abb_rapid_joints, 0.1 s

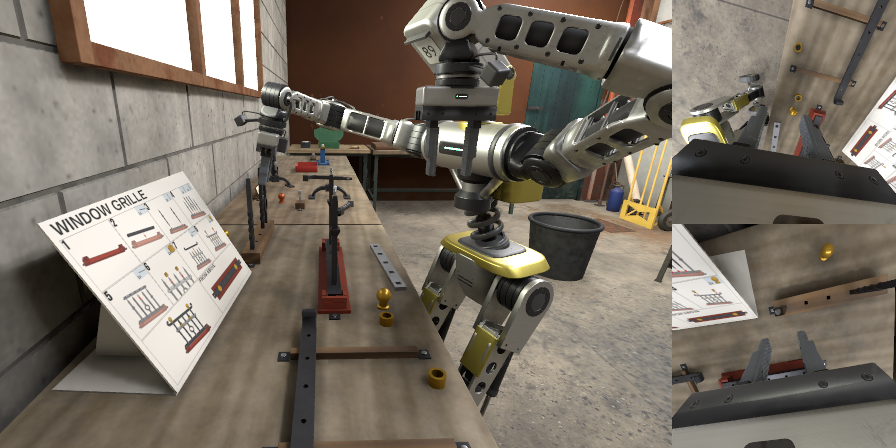R joints 107 39 -94 83 -88 94 -116, 539 -222 234, 18 -7 -98, -35 -94 0, 38. L joints 138 60 -105 112 -58 106 -57, 341 259 321, 0 1 -100, 94 -35 0, 46. Torso joints 416. Base. Camera 729 725 408, -37 -88 -30, -92 38 1
T_ROB_R: MoveAbsJ [107.4,38.6,-93.9,82.5,-87.8,93.8,-116.4], vmax, fine, tool0;
T_ROB_R: g_MoveTo 37.8;
T_ROB_L: MoveAbsJ [138.4,59.8,-105.2,112.2,-57.8,106.0,-56.7], vmax, fine, tool0;
T_ROB_L: g_MoveTo 45.9;
Set_torso [415.7];
Set_base [0.0,0.0,0.0];

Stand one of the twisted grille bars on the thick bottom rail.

T_ROB_R: MoveAbsJ [107.4,38.7,-93.9,82.1,-87.9,93.9,-116.8], vmax, fine, tool0;
